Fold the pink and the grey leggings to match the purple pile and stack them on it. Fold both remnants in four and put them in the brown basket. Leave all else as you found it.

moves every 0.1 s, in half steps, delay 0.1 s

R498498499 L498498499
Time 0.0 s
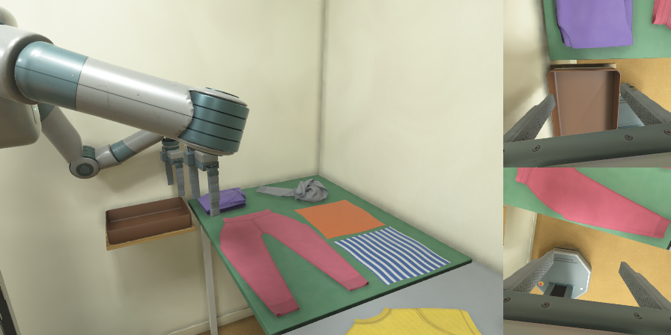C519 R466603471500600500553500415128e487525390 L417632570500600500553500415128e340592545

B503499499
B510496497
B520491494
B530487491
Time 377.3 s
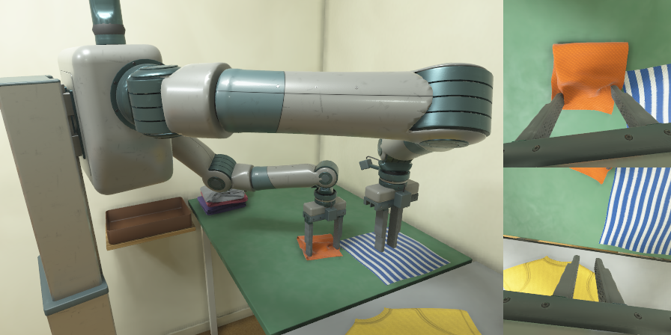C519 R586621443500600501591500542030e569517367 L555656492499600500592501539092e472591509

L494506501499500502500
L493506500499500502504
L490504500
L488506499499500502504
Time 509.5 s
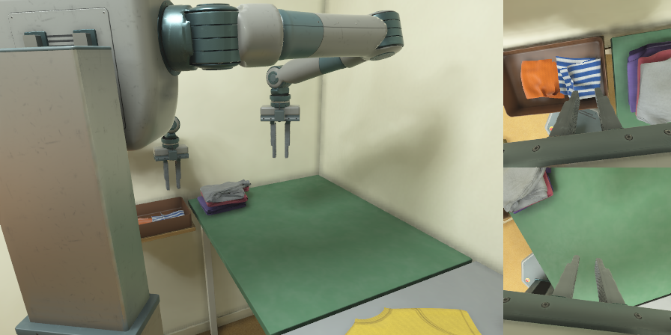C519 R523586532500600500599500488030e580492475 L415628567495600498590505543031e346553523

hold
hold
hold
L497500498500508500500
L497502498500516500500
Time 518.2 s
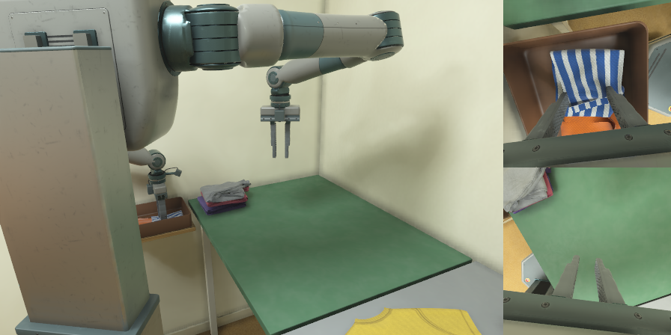C519 R523586532500600500599500488030e580492475 L401664563500600500542500409074e339557519

L476482488
L481472492
L487460494
L493444495
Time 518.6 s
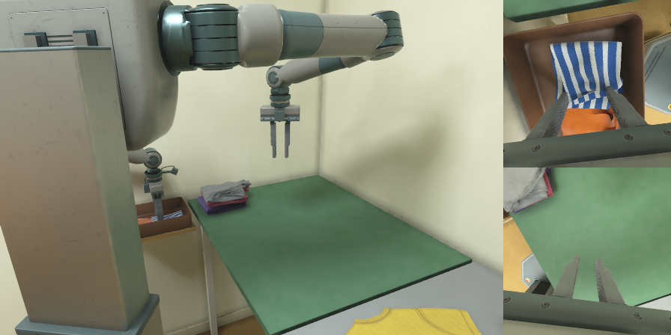C519 R523586532500600500599500488030e580492475 L398660562500600501542501409074e335555519

L501428496
L508412496
L513400495
L517392490e484454526
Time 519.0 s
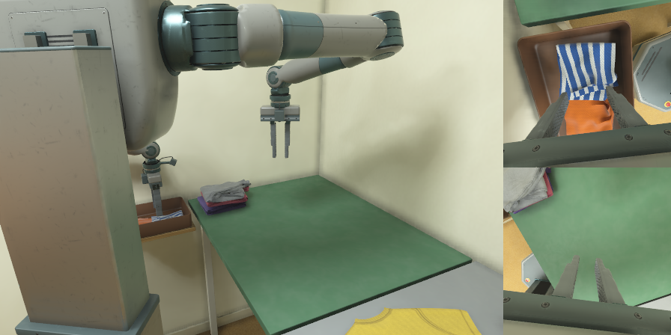C519 R523586532500600500599500488030e580492475 L399648562500600501541501409074e330550520

L516392487
L515402486
L513418485499500502500
L509438487
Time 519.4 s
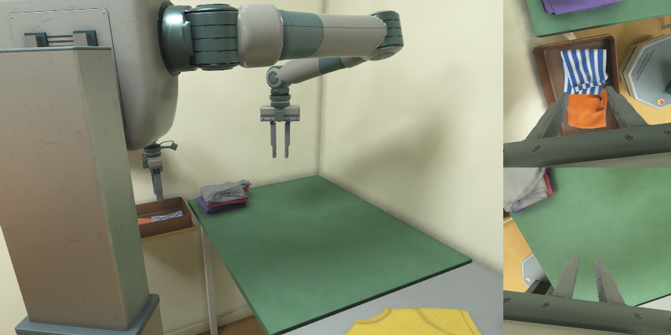C519 R523586532500600500599500488030e580492475 L402632560500600501542501409074e327543523

L505458489
L502476494
hold
hold
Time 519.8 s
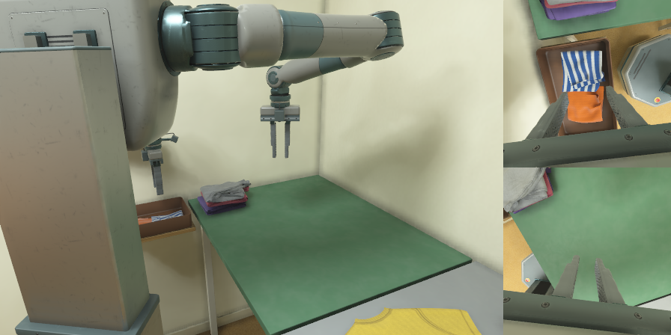C519 R523586532500600500599500488030e580492475 L403627559499600501542501409074e327541524

hold
R498498496500500500506 L505484489500500500503
R498498496500500500520 L514468480500500500509
R496496495 L527446465
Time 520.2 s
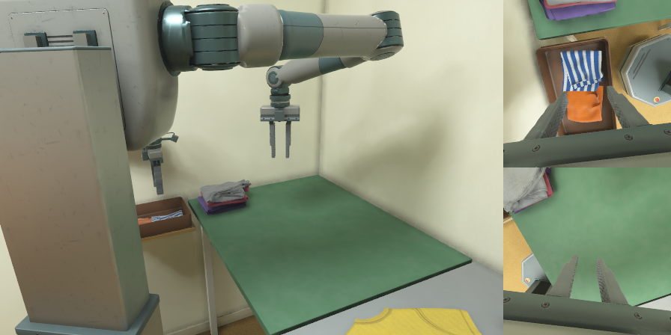C519 R523586532500600500599500488050e581492475 L404625558499600501542501409083e327541525

R496496492500500500515 L537430455498500499505
R495496489 L546422444
R495496487500500500510 L549420441498500499504
R496494485 L554422437
